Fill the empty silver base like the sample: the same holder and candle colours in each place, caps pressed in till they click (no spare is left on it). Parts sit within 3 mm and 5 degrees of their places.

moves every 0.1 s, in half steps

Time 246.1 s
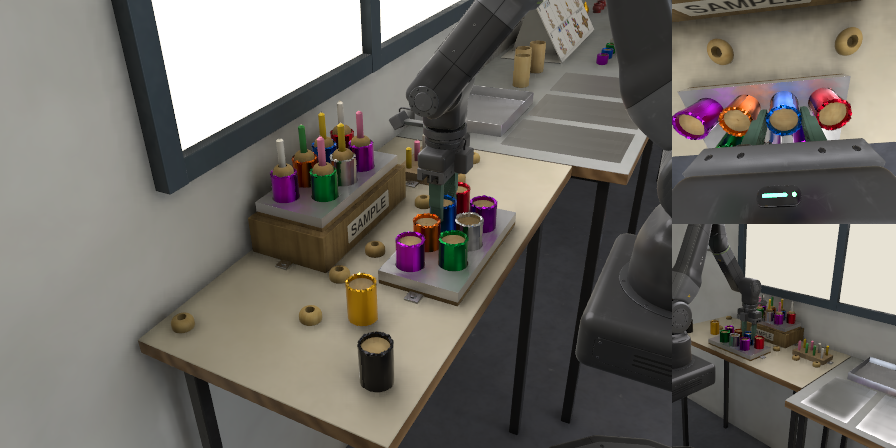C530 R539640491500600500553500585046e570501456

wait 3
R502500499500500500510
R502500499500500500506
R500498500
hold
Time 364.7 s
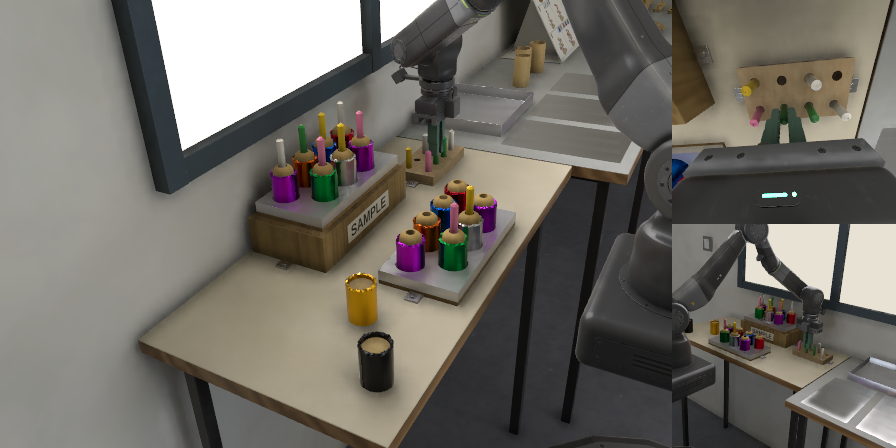C530 R545642558500600500553500585011e570521495

R501498497
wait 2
R501472497
R501442496
R498414484
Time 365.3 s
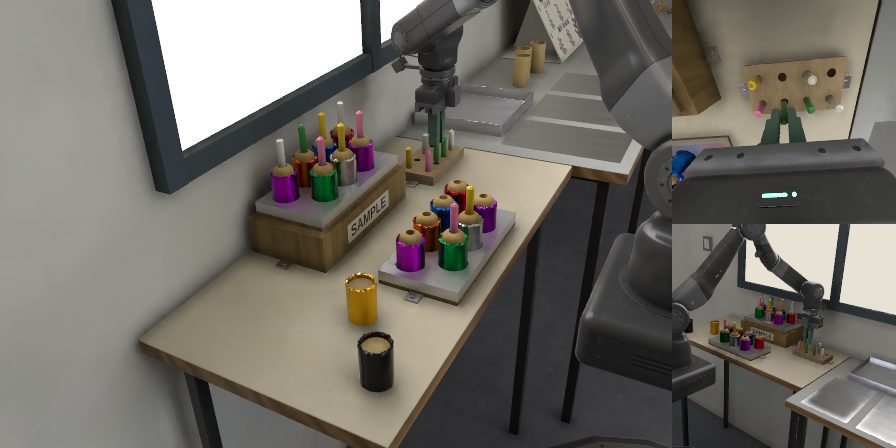C530 R545634558500600500553500585011e572518493

R496402465
R491412438
R486436412
R482462396
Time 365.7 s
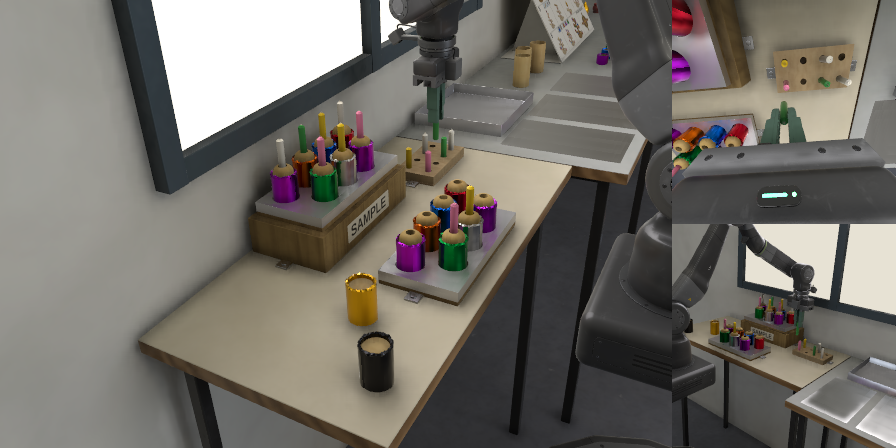C530 R542618543500600500553500585011e577507478

R482482390
R481494388
R481500386
R481500386
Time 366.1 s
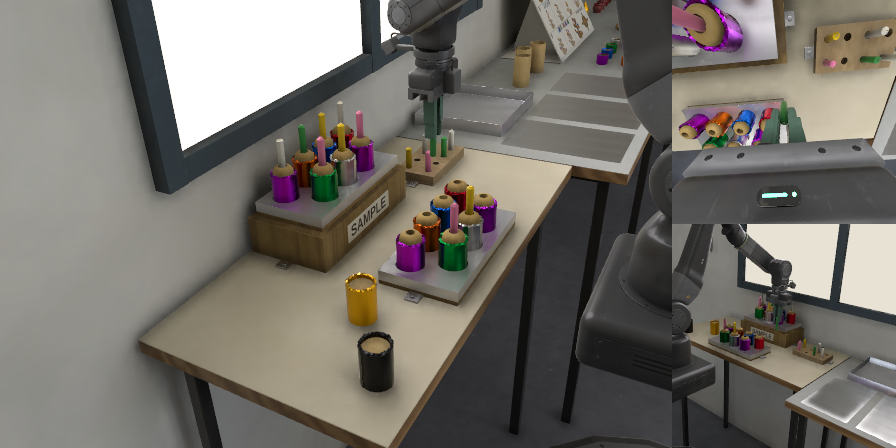C530 R537617519500600500553500585011e580500463

R481500386
R481500386
R481502388
R481502388
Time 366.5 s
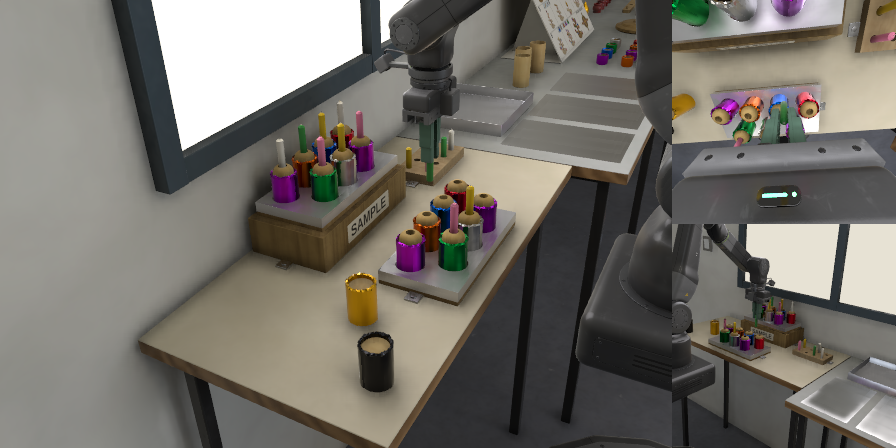C530 R533618495500600500553500585011e582496451

R483500392
R487500409
R489500434
R494500466
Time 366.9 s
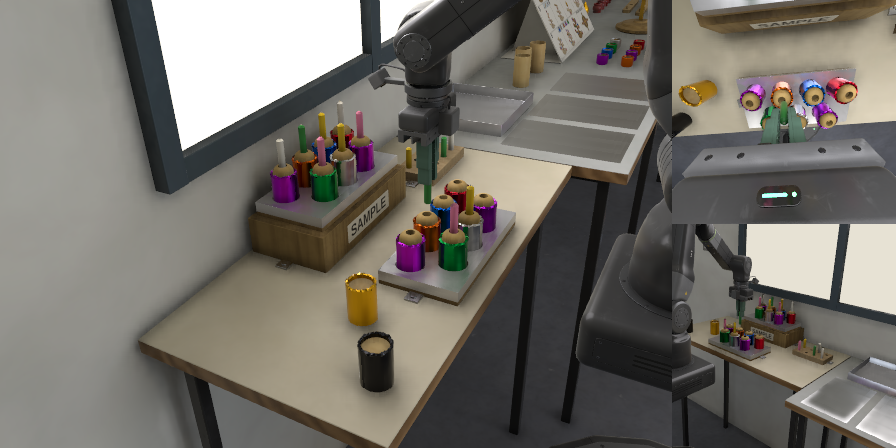C530 R530618477500600500553500585011e585494443

R499500490
hold
hold
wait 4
R503500501
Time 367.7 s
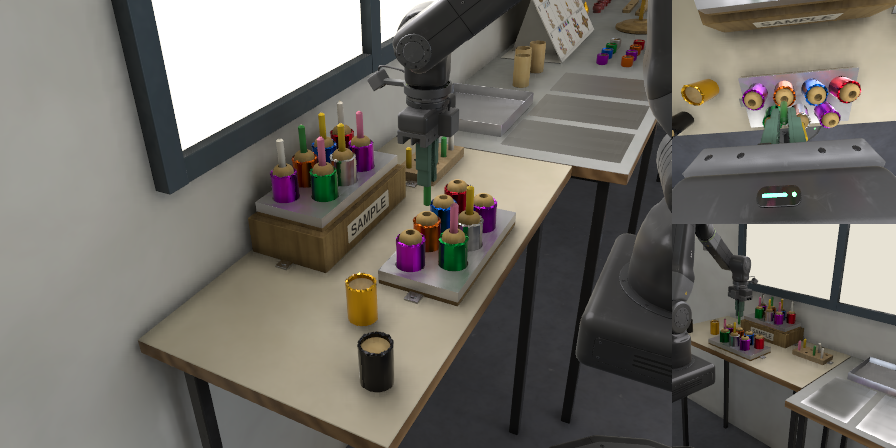C530 R530618477500600500553500585011e585494442

hold
hold
hold
R500514500
R500526500
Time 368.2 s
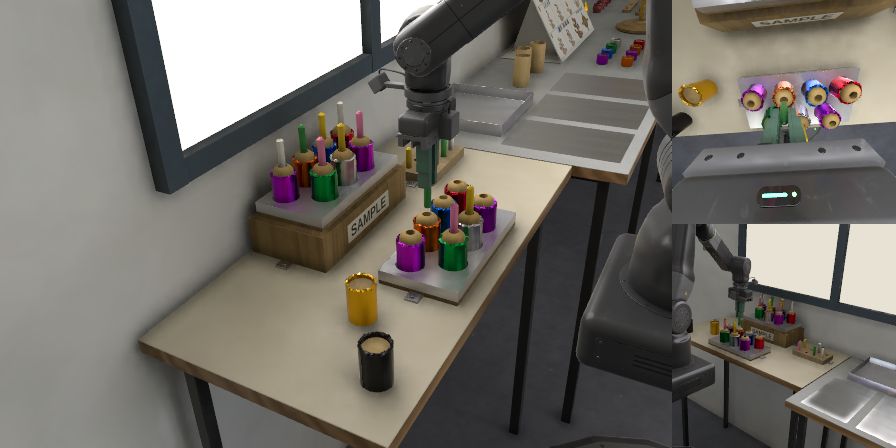C530 R530620477500600500553500585011e584494443

R500530500
R502526499
R500524500
R502524499
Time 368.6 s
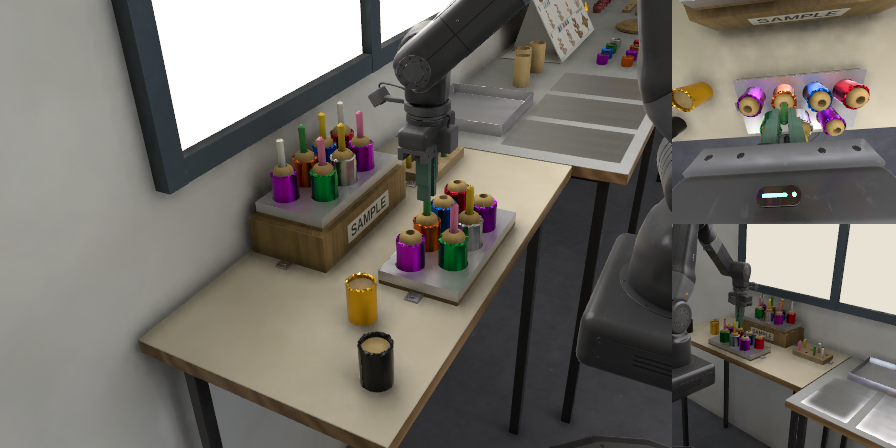C530 R530625478500600500553500585011e580495444

R502518499
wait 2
R502504499500500500511
R502502499
R502500499
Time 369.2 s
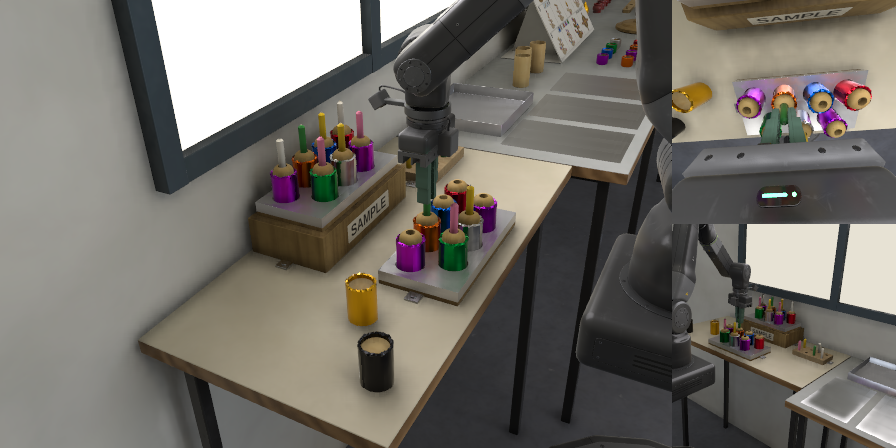C530 R530626478499600500553500585011e579496444

hold
hold
hold
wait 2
R502476499
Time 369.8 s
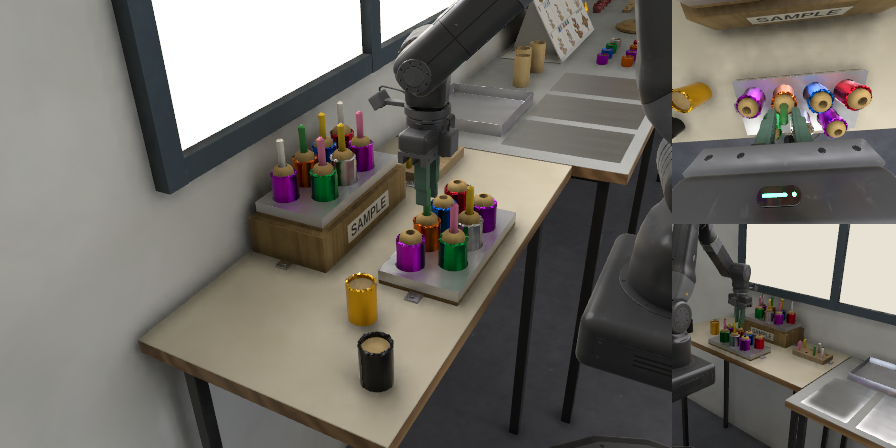C530 R530626477500600500553500585022e579496444

R501452504500500500505
R503438527
R500440553
R500468578
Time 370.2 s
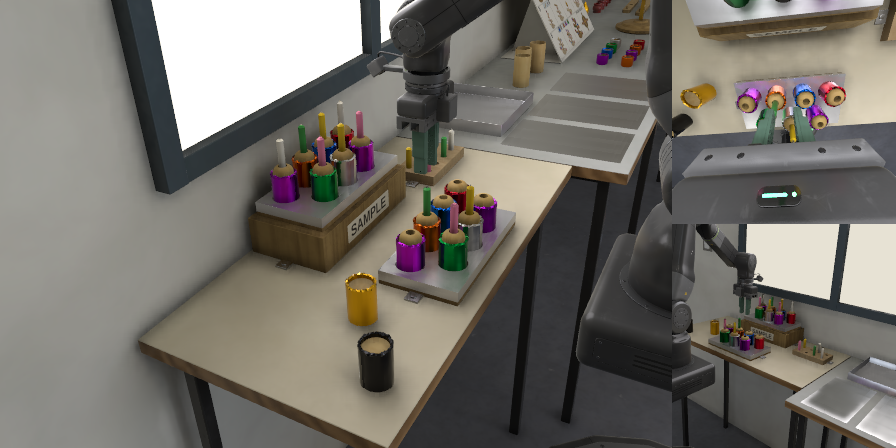C530 R530613485499600500553500585027e586493444

R500498596
R501518604
R501526604
R500530602
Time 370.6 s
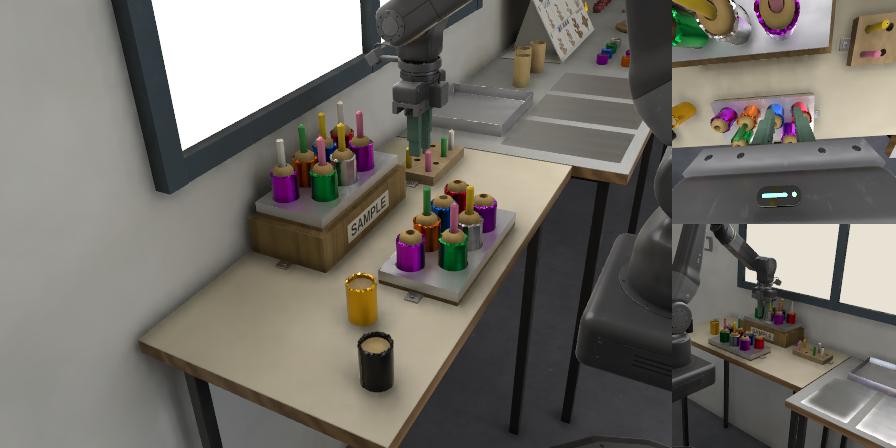C530 R530617507500600499553501585027e579497455

R499530600
R499530600
R501530599
R501530599
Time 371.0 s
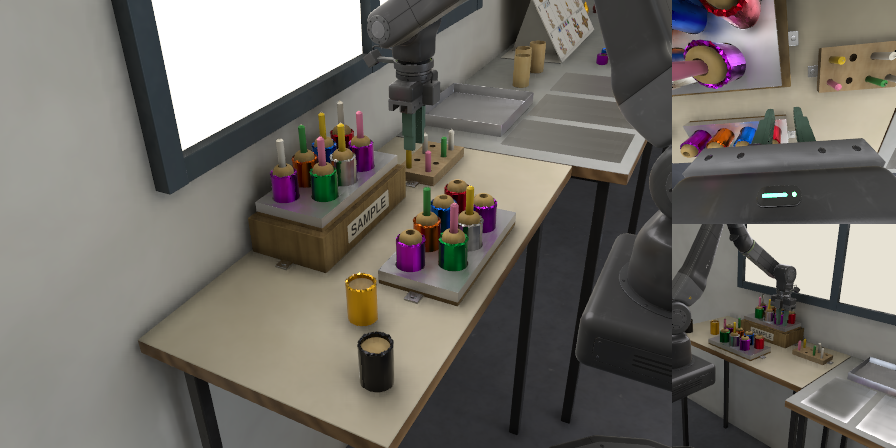C530 R530623527500600499553501585027e572505469

R501528599
R501528599
R500528596
R500522577
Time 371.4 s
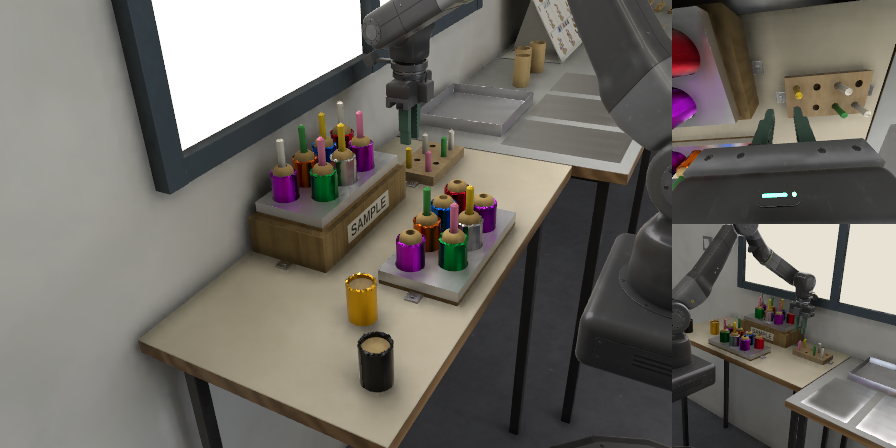C530 R530631551500600499553501585027e567515484

R500516553
R500506525
hold
hold
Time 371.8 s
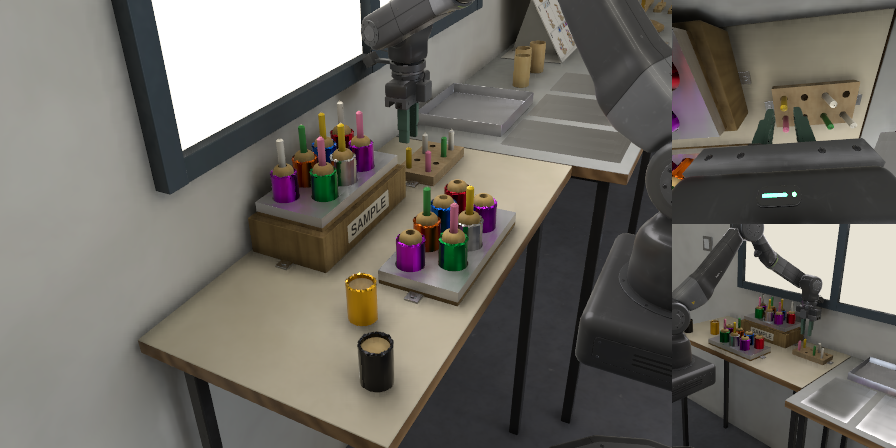C530 R530632556500600500553501585027e566519489

R501498497
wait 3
R501498496
hold
hold
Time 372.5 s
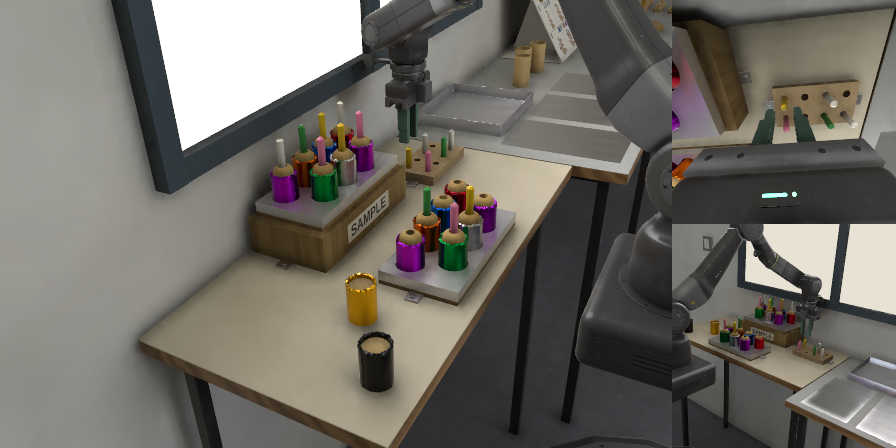C530 R530632556500600500553500585027e566519489

hold
R501520497
R502542499
R502548499
R501540497
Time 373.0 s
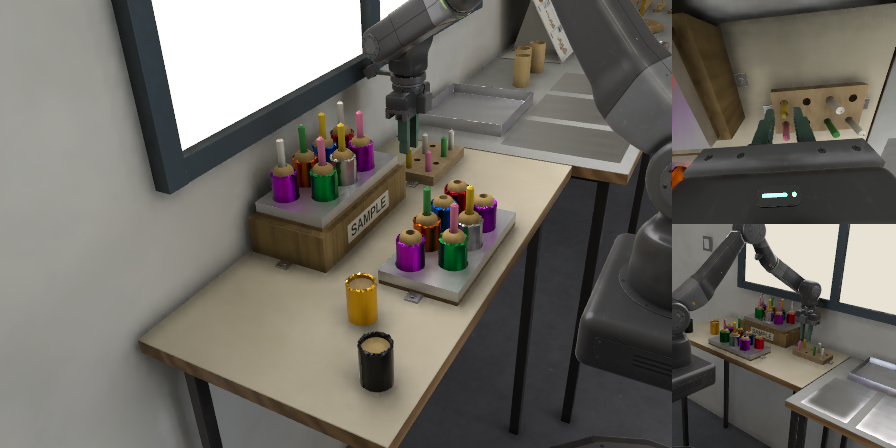C530 R530638556500600500553500585027e564522492

R501522497
hold
hold
R499498498500500500480
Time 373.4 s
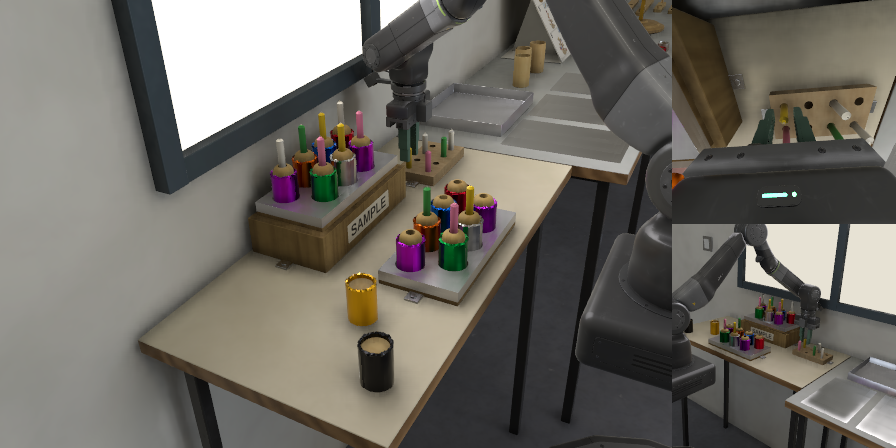C530 R530642556500600500553500585027e563523493

R499498498
hold
hold
hold
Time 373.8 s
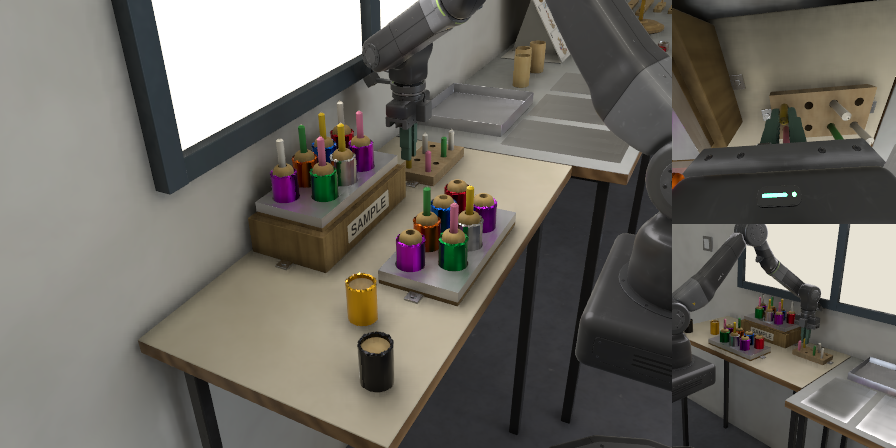C530 R530642556500600500553500585011e563524493

hold
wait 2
R501476497
R502454493
R506440470
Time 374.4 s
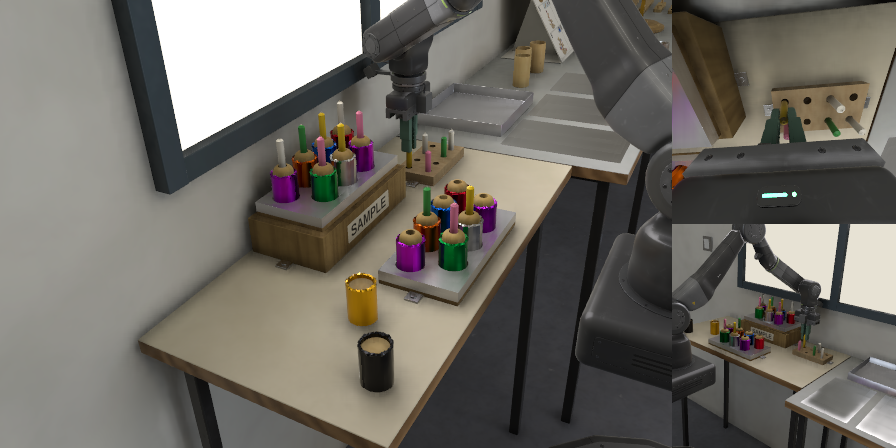C530 R530636555500600500553500585011e564521491

R509440442
R511450418
R511464407
R515474404
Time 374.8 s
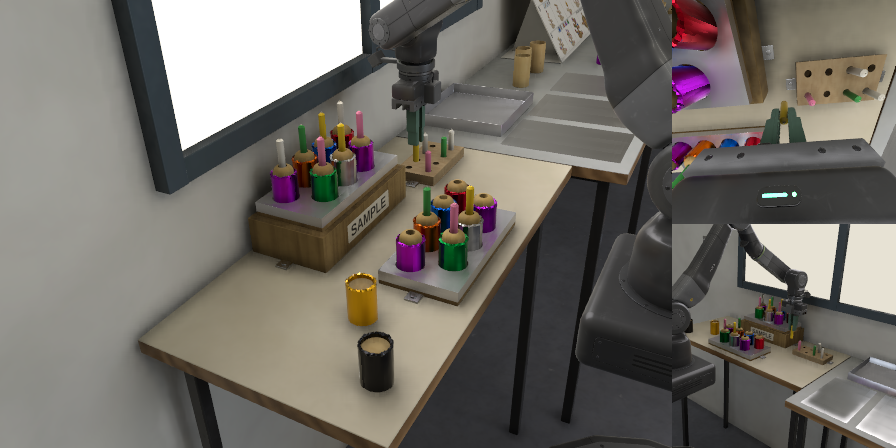C530 R532627537500600500553500585011e570510478

R514478402
R513480400
R515480399
R516480401
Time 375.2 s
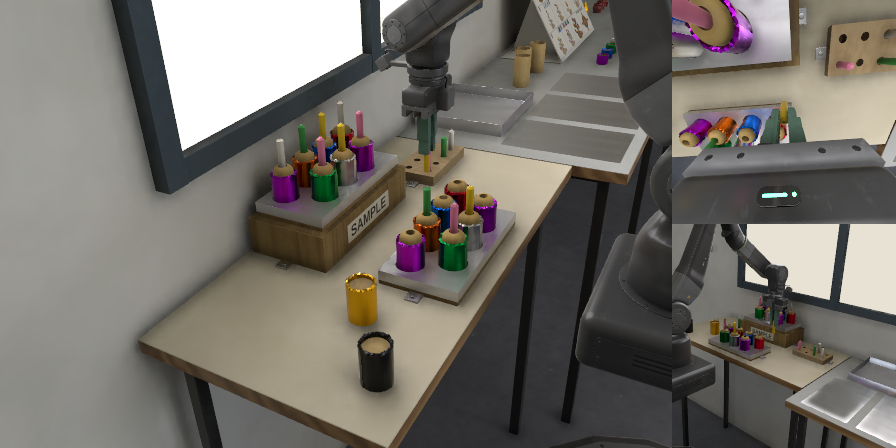C530 R535623516500600500553500585011e576501464

R514480402
R515482404
R514482408
R511484424
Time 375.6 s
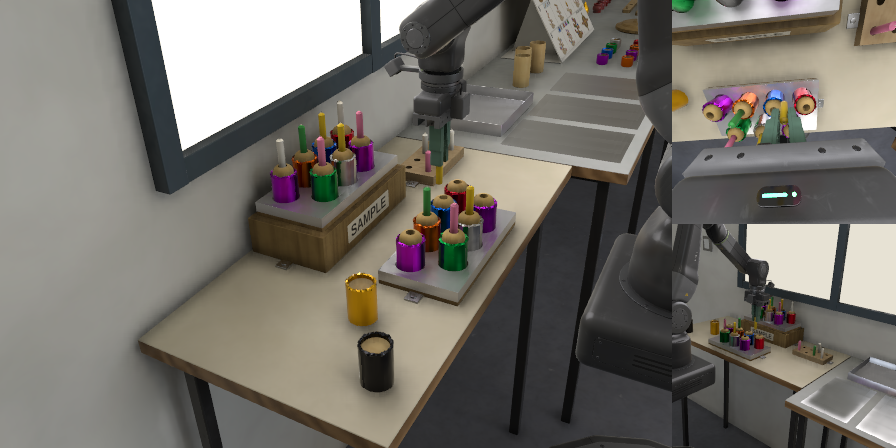C530 R538619496500600500553500585011e584495451

R508490446
R505496473
hold
R502498499
